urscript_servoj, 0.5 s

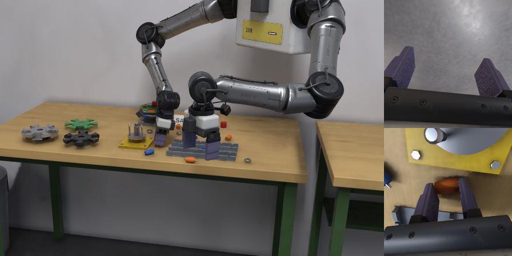R joints 59 48 -120 107 31 -56 -63, 355 -275 25, 19 -10 -98, -46 -89 0, 34. L joints 44 37 -46 86 54 -98 32, 563 289 210, 0 0 -100, 0 100 0, 94. Torso joints 530. Base. Camera 1256 1223 645, -55 -78 -31, -82 57 2
servoj([1.0284, 0.8341, -2.0880, 1.8646, 0.5477, -0.9807, -1.0946]) # right
rq_move(164) # right
servoj([0.7724, 0.6419, -0.8007, 1.4935, 0.9387, -1.7043, 0.5605]) # left
rq_move(0) # left
set_torso([0.530])
set_base([0.000, 0.000, 0.0000])

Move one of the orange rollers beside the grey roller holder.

servoj([1.0412, 0.8721, -2.0901, 1.9338, 0.5344, -1.0139, -1.0861]) # right
rq_move(196) # right
set_base([0.000, 0.000, 0.0001])
